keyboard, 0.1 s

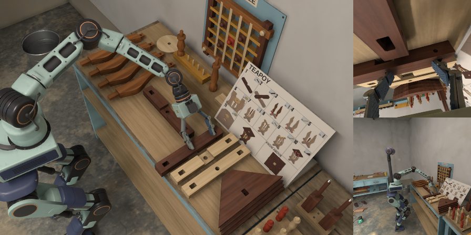R 117 1191 762, 41 73 -54, 79 1 61, 101. Base. Camera 1247, 1 81 59, 100 -1 0

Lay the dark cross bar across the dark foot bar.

> r5 x9
